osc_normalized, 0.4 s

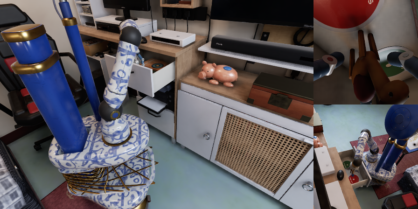R 193 377 742, 17 -30 -94, 94 -23 25, 67, tips 0 -42 147, 36 21 147, -36 21 146. Camera 258 -631 1200, 4 80 -60, 100 -8 -5

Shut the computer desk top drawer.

[0.002, -0.012, 0.000, 0.000, 0.000, 0.000, 0.04, 0.000, 0.000, 0.000, 0.000, 0.000, 0.000, 0.000, 0.000, 0.000]
